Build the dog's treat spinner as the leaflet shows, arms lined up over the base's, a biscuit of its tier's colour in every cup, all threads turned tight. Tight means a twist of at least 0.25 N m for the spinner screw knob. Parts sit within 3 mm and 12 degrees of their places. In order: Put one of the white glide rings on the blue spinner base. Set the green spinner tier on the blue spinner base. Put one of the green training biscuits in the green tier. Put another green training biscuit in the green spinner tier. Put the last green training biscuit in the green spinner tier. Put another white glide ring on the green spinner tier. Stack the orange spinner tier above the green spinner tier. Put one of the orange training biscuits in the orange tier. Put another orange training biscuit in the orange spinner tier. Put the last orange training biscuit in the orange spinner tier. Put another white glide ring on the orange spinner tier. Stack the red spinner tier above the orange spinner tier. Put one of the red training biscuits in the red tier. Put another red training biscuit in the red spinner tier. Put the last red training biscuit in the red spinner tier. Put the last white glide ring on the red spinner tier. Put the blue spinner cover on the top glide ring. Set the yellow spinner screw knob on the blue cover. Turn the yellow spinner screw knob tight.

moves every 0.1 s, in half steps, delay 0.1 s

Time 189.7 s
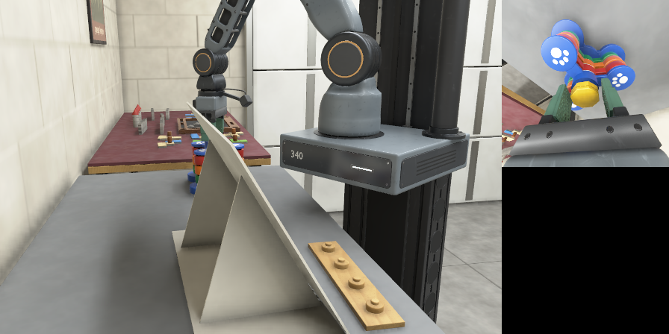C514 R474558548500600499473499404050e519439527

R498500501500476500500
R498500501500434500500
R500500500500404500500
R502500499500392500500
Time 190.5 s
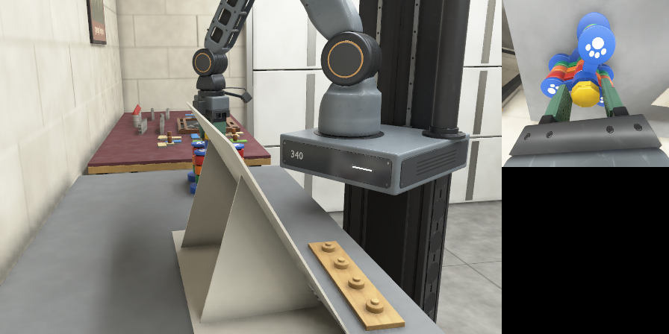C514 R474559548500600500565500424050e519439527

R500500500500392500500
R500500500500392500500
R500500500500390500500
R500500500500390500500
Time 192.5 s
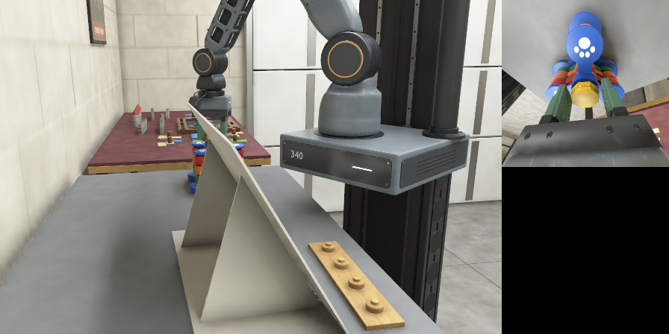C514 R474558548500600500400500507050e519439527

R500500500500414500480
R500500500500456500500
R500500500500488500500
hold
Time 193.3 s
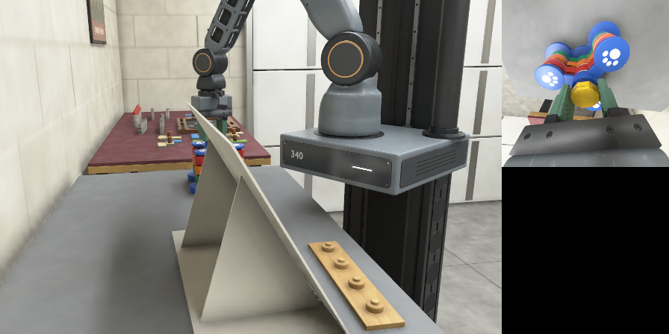C514 R474558548500600499413500450040e519439527

R499500498500524500500
R499500498500568500500
R499500498500602500500
R499500498500614500500
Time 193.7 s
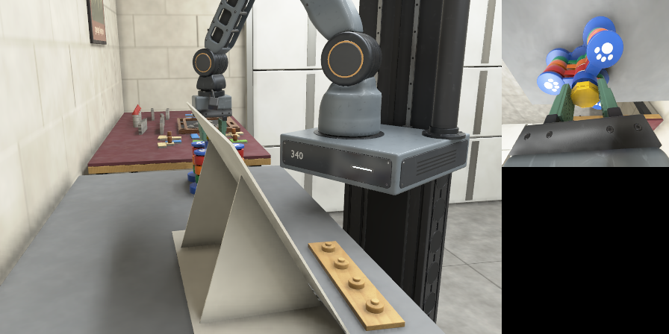C514 R474558548500600500402500479040e519439527

R500500500500616500500
R500500500500616500500
R499500498500616500500
R499502498500616500500
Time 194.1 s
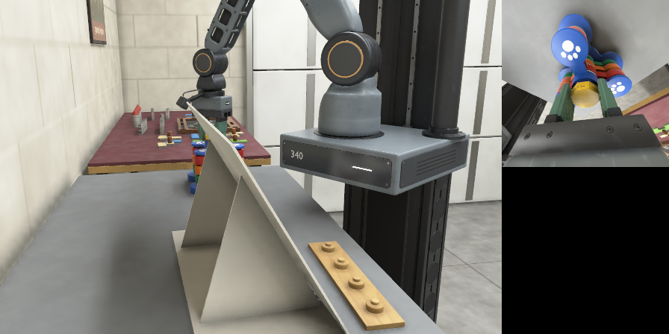C514 R474559548500600500418500558040e519439527

R499502498500614500500
R499502498500614500500
R499502498500614500500
R499502498500616500500
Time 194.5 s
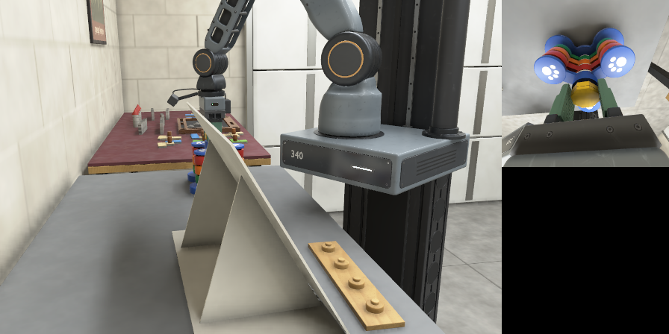C514 R474559548500600500487500599040e518439527

R499502498500616500500
R499502498500614500500
R499502498500616500500
R499502498500614500500
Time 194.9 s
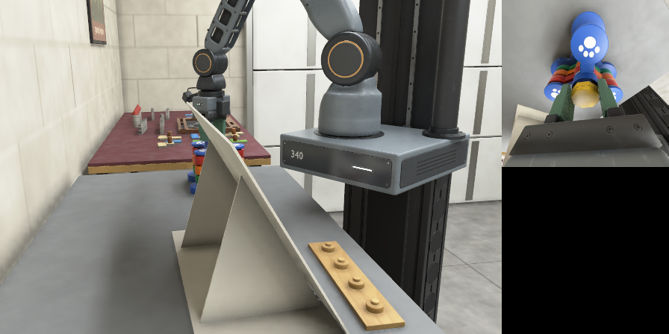C514 R474559548500600500572500570040e518439527

R499502498500614500500
R499502498500614500500
R499502498500616500500
R499502498500614500500
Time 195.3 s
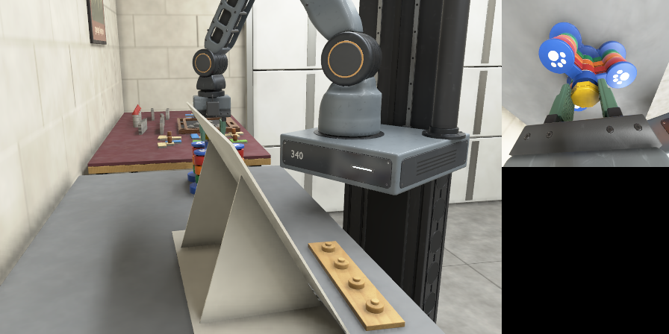C514 R474559548500600500600500495040e518439527

R499502498500610500500
R499502498500596500500
R499502498500580500500
R499502498500566500500
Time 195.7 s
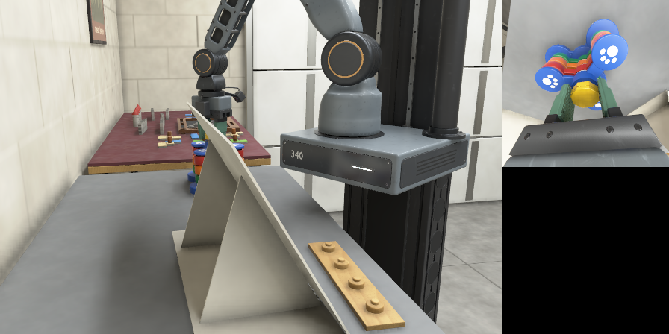C514 R474559548500600500574499432040e518439527

R499502498500546500500
R500502500500524500500
hold
hold
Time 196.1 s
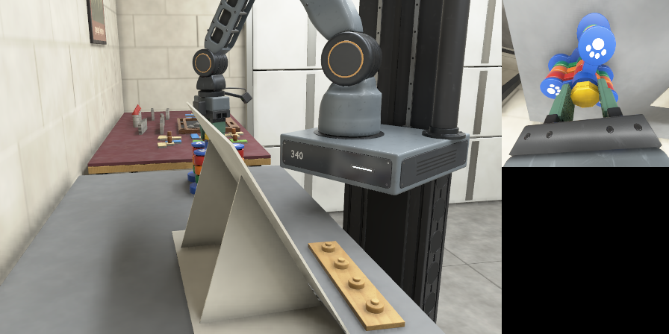C514 R474559548500600500558499419040e518439527

R500502500500514500500
R500502500500526500500
R500502500501522502500
hold
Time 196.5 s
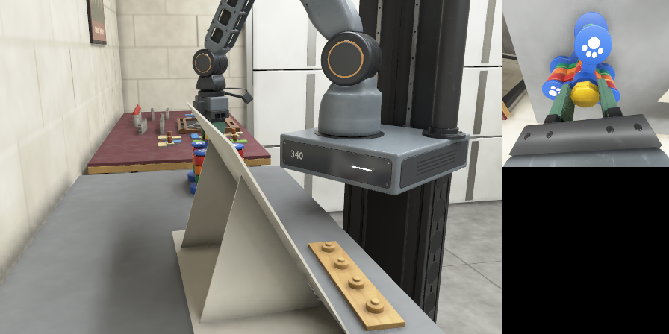C514 R474559548500600500549499413040e518439527

R500502500500504500500
hold
hold
R500502500500516500500
R500502500500526500500
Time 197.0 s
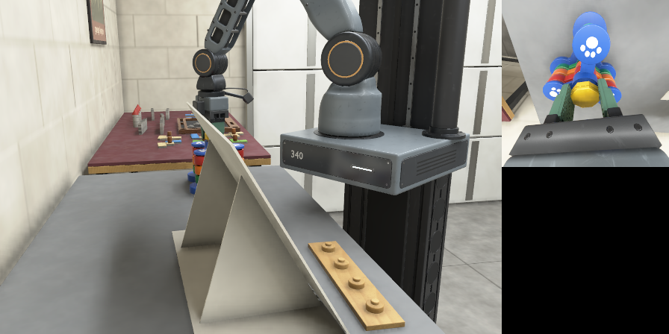C514 R474559548500600500547500412040e518439527

R500502500500522500500
hold
hold
R500502500500516500500
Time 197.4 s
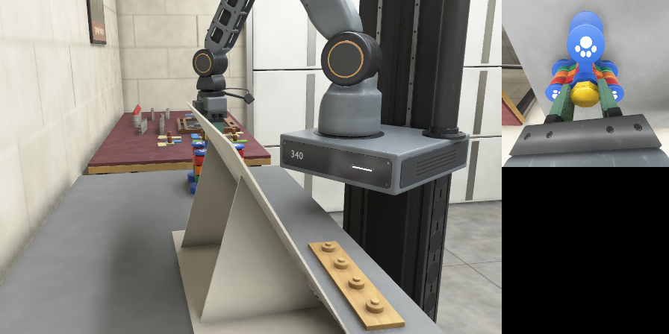C514 R474559548500600500537499407040e518439527

R500502500500528500500
R500502500500524500500
hold
hold
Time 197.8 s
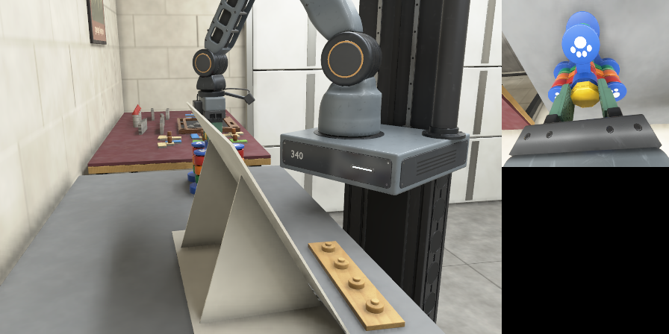C514 R474559548500600500526500403040e518439527

R500502500500516500500
R500502500500528500500
R500502500500524500500
hold
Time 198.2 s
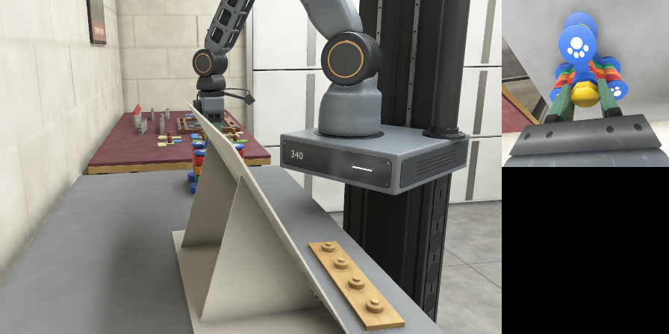C514 R474559548500600500515500401040e518439527

hold
R500502500500516500500
R500502500500528500500
R500502500500524500500
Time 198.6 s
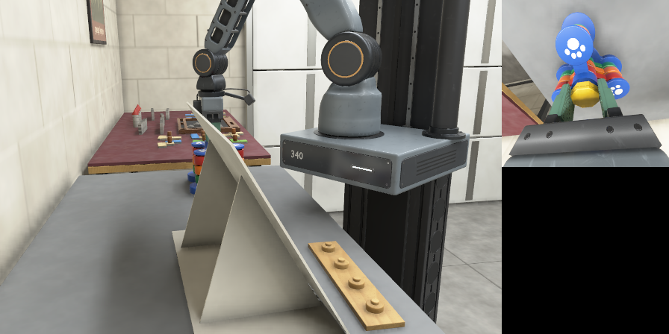C514 R474559548500600500508500400040e518439527

hold
hold
R500502500500516500500
R500502500500528500500
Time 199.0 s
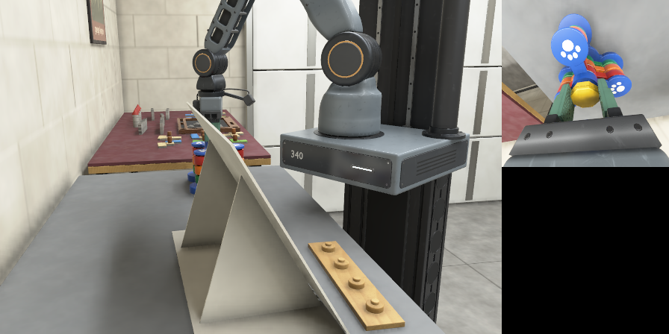C514 R474559548500600500502500400040e518439527

R500502500500524500500
hold
hold
R500502500500518500500
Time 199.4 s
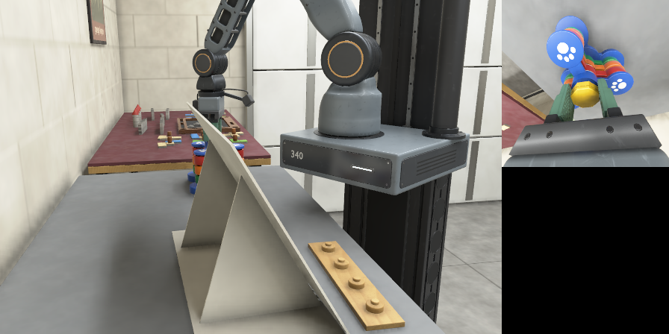C514 R474559548500600500490500400040e518439527

R500502500500528500500
R500502500500524500500
hold
hold
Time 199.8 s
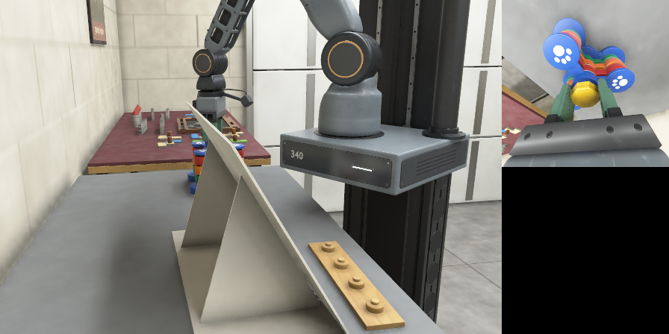C514 R474559548500600500479500402040e518439527

R500502500500504500510
hold
hold
hold
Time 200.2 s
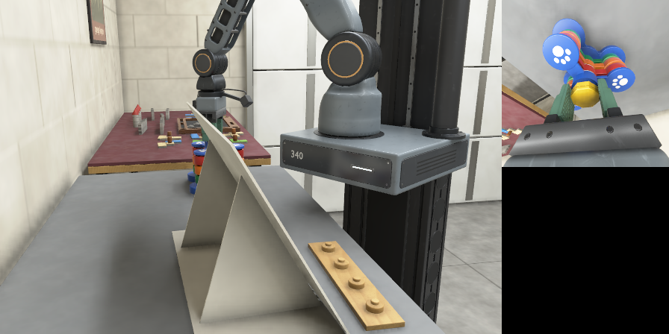C514 R474559548500600500478500403040e518439527

hold
hold
R499500498501494502500
R499500498500458500500
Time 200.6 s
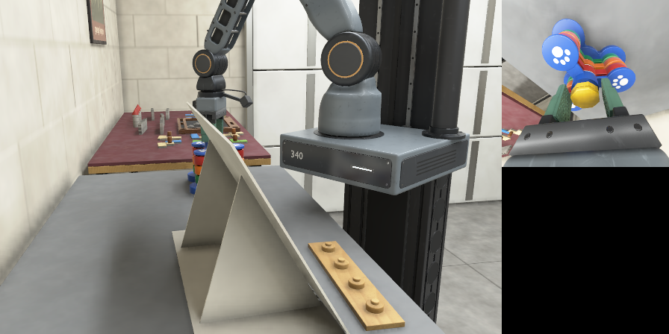C514 R474559548500600500478500402050e518439527

R500500500500416500500
R500500500500396500500
R500500500500392500500
R500498500500392500500
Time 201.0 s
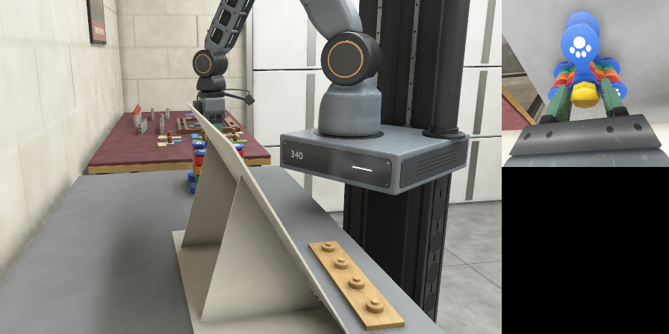C514 R474559548500600500543500410050e518439527

R500500500500390500500
R500500500500390500500
R500500500500398500480
R500500500500434500500
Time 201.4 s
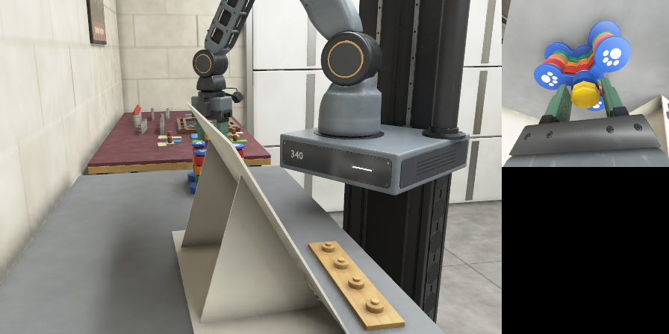C514 R474559548500600500590500457050e518439527

R501500502
hold
hold
R500500500500500500500
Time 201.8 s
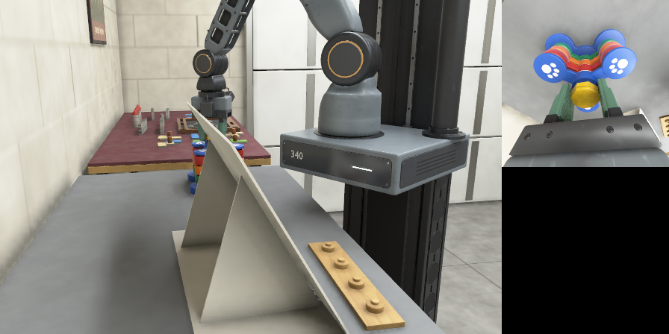C514 R474559548500600500597500476041e518439527

R500500500500502500500
R500500500500514500500
R500500500500524500500
R500500500500524500500
hold
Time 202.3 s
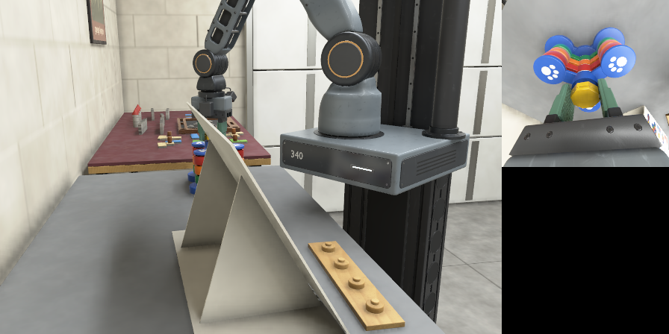C514 R474559548500600500595500469041e518439527

hold
R500500500500506500515
hold
hold
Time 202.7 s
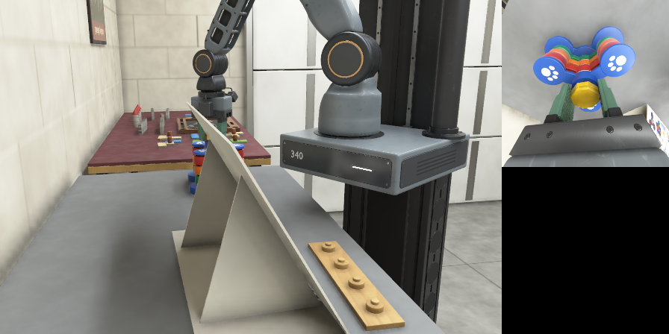C514 R474559548500600500594500466041e518439527

hold
hold
hold
R500496500500500500500
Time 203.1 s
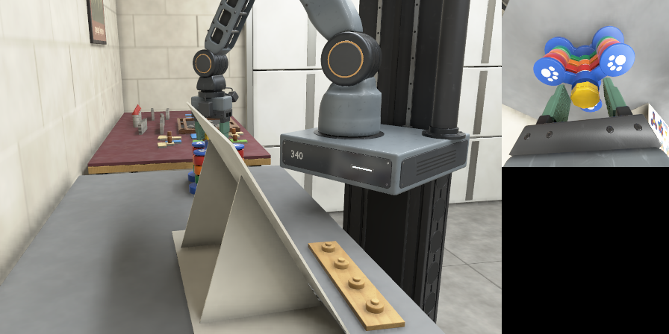C514 R474559548500600500593500464056e518439527

R500472500
R500446500
R500424500
R502418499
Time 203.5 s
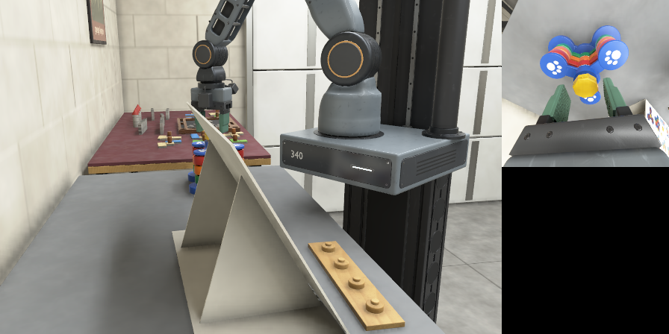C514 R474549548500600500593500465056e525435524

R500424500
R502438499
R500464500
hold
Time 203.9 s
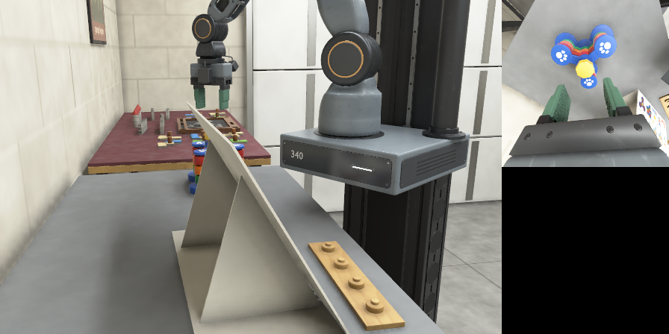C514 R474537548500600500594500465056e532431520

hold
hold
hold
hold
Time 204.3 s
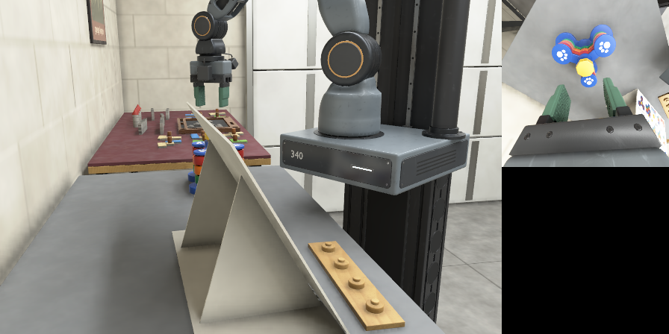C514 R474536548500600500594500465056e533431520

hold
hold
hold
hold
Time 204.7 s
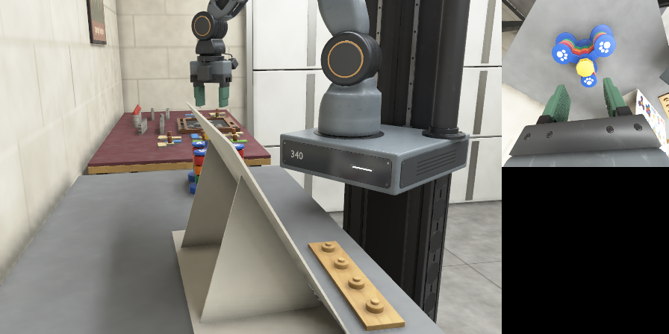C514 R474537548500600500594500465056e533431520

hold
hold
hold
hold
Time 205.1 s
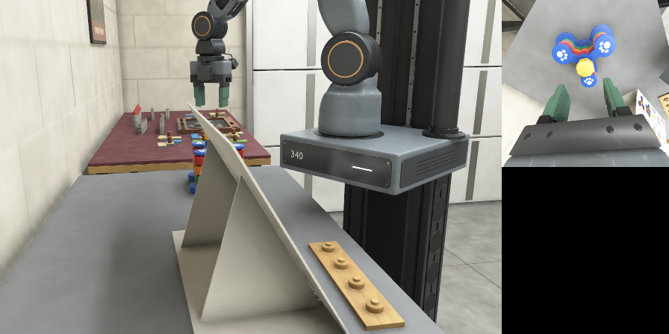C514 R474537548500600500594500465056e533431520

done
